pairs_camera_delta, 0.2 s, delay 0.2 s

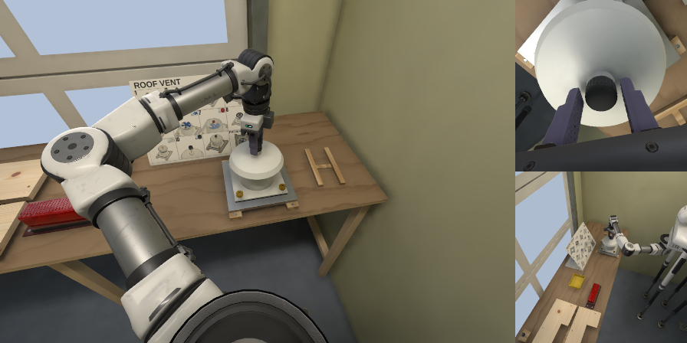R -3 -77 652, 1 68 74, 30 -70 64, 41. Base. Camera 605, 0 -68 -73

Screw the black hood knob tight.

position x=+0 y=-1 z=-1 rotation rx=-0.5 ry=-35.2 rz=-37.5 | base forward=+0 left=+0 turn_left=+0.0
